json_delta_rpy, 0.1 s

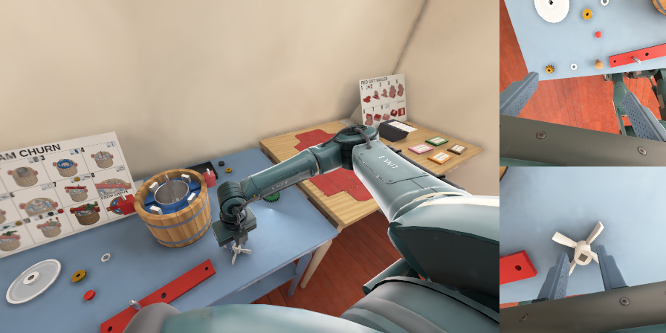R 366 -119 38, -1 0 -100, 8 -100 0, 36. L 387 328 331, 0 1 -100, -33 -94 -1, 110. Base. Head -26 39. Camera 106 -37 556, 70 -34 -63, -44 -90 0

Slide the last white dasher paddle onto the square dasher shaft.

{"right": {"position": {"x": 0.2, "y": 0.1, "z": -2.5}, "grip": 0.09}}
